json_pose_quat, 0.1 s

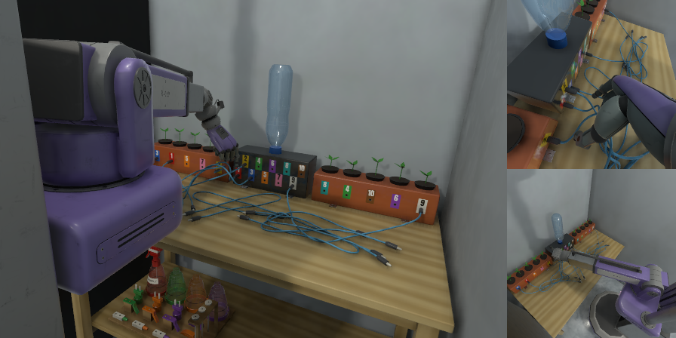R 734 108 119, 40 22 -89, -16 -94 -30, 47, tips 16 2 122, 15 92 122, 6 36 86, -9 32 79, -18 32 70. Base. Camera -306 -406 444, 89 35 -30, 38 -92 5
{"arm": {"position": [0.734, 0.108, 0.119], "rotation": [0.134, -0.966, 0.109, -0.191], "gripper": 0.047, "thumb": [0.016, 0.002, 0.122], "index": [0.015, 0.092, 0.122], "middle": [0.006, 0.036, 0.086], "ring": [-0.009, 0.032, 0.079], "little": [-0.018, 0.032, 0.070]}, "base": [0.000, 0.000, 0.000]}

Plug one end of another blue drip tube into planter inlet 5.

{"arm": {"position": [0.727, 0.119, 0.121], "rotation": [0.178, -0.957, 0.115, -0.197], "thumb": [0.015, 0.002, 0.122], "index": [0.016, 0.092, 0.121], "middle": [0.006, 0.036, 0.087], "little": [-0.018, 0.032, 0.071]}}
